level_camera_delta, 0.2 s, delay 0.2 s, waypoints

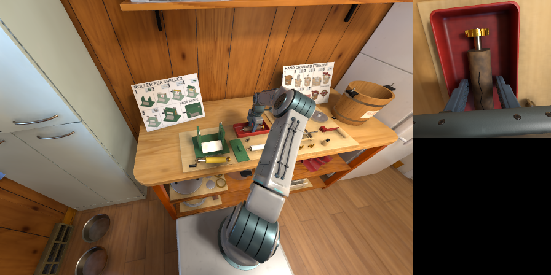R 296 686 701, 0 100 1, 19 1 -98, 44. Base. Camera 722, 0 74 67, 100 0 0

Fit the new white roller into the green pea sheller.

R500487500499499501500
